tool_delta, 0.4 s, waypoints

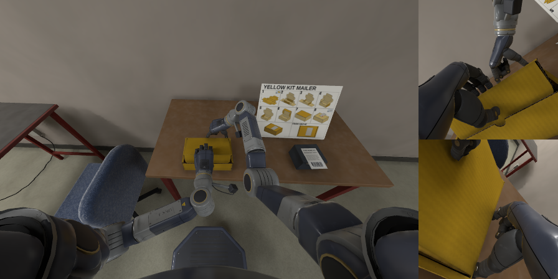R 40 598 486, 0 99 14, -100 0 1, 66, tips 15 -8 124, 15 102 125, 6 43 74, -10 40 66, -21 39 60. L -3 549 337, 1 77 64, 0 64 -77, 35, tips 16 -25 124, 21 -75 125, 4 -76 125, -12 -74 122, -28 -72 109. Base. Head 0 52. Camera 664, 0 78 62, 100 0 0

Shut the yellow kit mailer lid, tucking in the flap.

R500500500500500500499t500500500i501499500m500500500r500500500l500500500 L500514502478500500507t500504500i500496500m500497500r500498500l500496500 B500500500
